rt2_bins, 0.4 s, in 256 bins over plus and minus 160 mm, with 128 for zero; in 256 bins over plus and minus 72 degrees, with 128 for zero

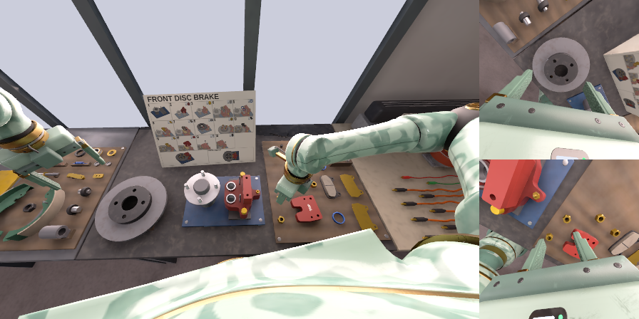R 297 -202 116, 0 0 -100, 63 -78 0, 54. L 431 367 224, -1 0 -100, 57 -82 0, 100. Base. Head -12 54. Camera 119 -15 595, 57 -12 -81, -21 -98 0

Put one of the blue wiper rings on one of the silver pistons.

0 99 52 104 129 128 128 129 128 128 128 128 128 128 23 128 128 128 128 128
